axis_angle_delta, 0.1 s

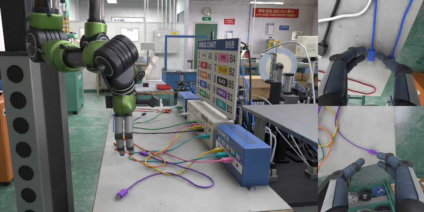R 332 -347 132, 7 -5 -100, 11 -99 6, 28, tips 0 -23 145, 12 21 146, -12 22 147. L 108 442 16, 0 0 -100, -96 -30 1, 26, tips 0 23 145, 12 -21 146, -12 -21 146. Base. Camera 497 -982 383, -13 97 -22, 99 13 0

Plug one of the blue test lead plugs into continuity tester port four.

right position: 0.0 0.0 0.0; gripper: 2.8; index: 0.0 0.0 0.0; middle: 0.0 0.0 0.1
left position: 0.0 0.0 -0.1; rotation: -0.58 0.73 -0.36 0.2; gripper: 2.2; thumb: 0.0 -0.4 0.0; index: 0.0 0.4 0.0; middle: 0.0 0.4 0.0
